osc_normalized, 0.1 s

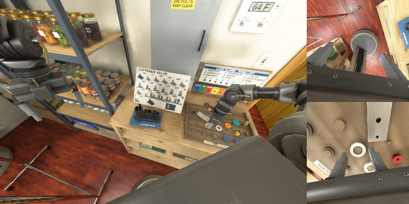R 334 -531 883, 0 0 -100, 57 -82 0, 50. L 435 196 1245, -10 11 -99, 25 -96 -13, 110. Head -20 48. Camera 125 -27 1524, 63 -23 -74, -34 -94 0

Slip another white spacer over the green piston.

[0.001, 0.000, -0.028, 0.000, 0.000, 0.000, 0.09, 0.000, 0.000, 0.000, 0.000, 0.000, 0.000, -1.00, 0.000, 0.000]
